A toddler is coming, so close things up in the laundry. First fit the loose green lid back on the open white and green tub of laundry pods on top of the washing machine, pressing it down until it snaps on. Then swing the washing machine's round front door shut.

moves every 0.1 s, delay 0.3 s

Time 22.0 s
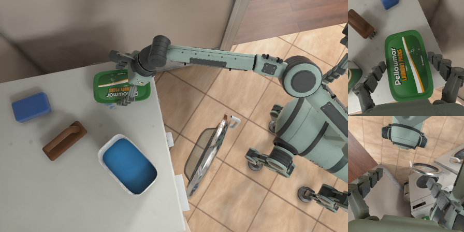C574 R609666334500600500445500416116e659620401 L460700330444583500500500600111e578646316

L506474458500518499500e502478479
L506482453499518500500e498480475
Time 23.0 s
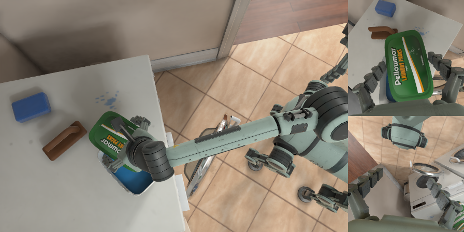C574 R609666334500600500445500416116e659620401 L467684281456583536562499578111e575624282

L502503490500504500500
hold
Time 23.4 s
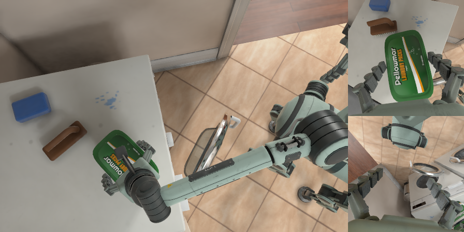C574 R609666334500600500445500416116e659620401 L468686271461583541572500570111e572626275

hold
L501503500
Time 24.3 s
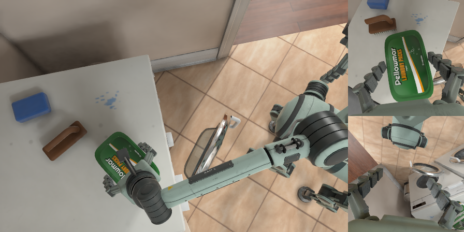C574 R609666334500600500445500416116e659620401 L468689271461583540572500570111e572626275

hold
L500498500
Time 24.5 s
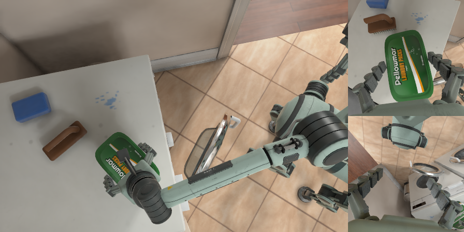C574 R609666334500600500445500416116e659620401 L469689271461583540572500570111e572626276

L501490499
L503483498
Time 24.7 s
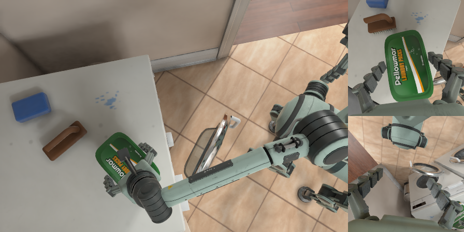C574 R609666334500600500445500416116e659620401 L469690271461583540572500570116e572626276

L502486498
hold
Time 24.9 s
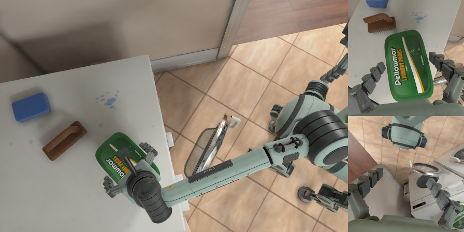C574 R609666334500600500445500416116e659620401 L469689271461583540572500570116e572626276

hold
L500501500500500500472
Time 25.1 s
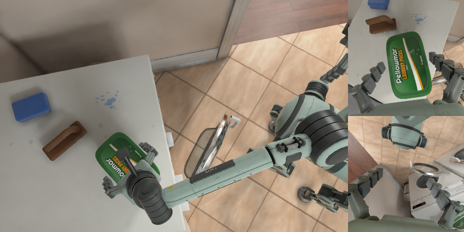C574 R609666334500600500445500416116e659620401 L469685271461583540572501570116e573624275

hold
hold
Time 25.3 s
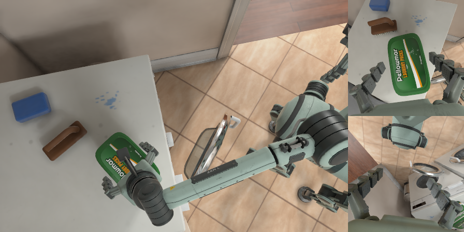C574 R609666334500600500445500416116e659620401 L469684271461583540572500570116e573625275

hold
hold
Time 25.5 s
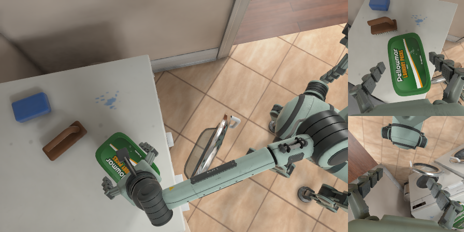C574 R609666334500600500445500416116e659620401 L469684271461583540572501570116e573625275

hold
hold
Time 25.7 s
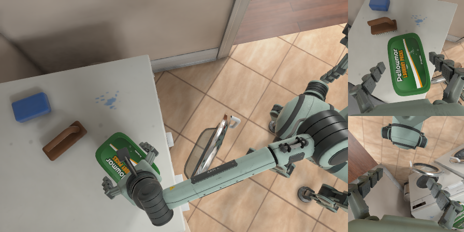C574 R609666334500600500445500416116e659620401 L469684271461583540572501570115e573625275

hold
L500501500
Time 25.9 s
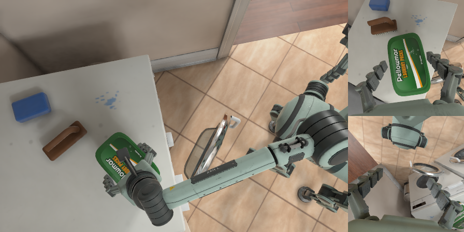C574 R609666334500600500445500416116e659620401 L469684271461583540572501570094e573625275

L499506501
L498512502
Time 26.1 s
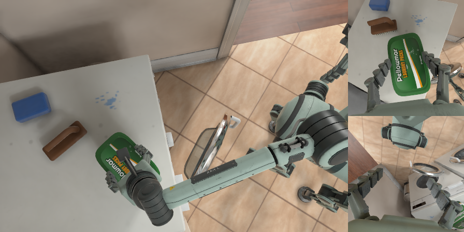C574 R609666334500600500445500416116e659620401 L469684271461583540572501570088e573625275

L498515502
L497518502
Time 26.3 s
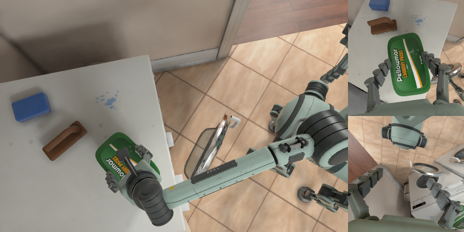C574 R609666334500600500445500416116e659620401 L469685271461583540572501570088e573625275

L497520502500500499500
L496520502
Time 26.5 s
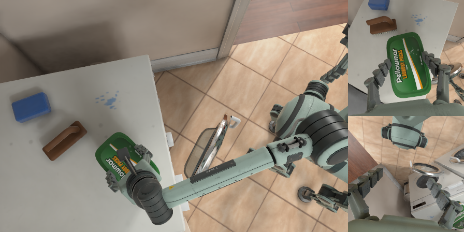C574 R609665334500600500445500416116e659620401 L469686271461583540572501570089e572625276

hold
L497516501500500498493
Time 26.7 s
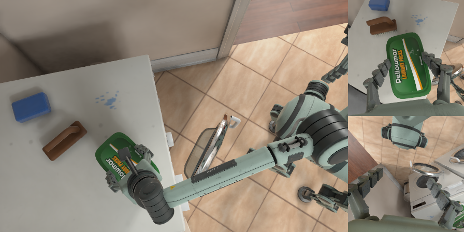C574 R609665334499600500445500416116e659620401 L469687271460582540572501570092e572625276

L500507499
L502496497500500498522
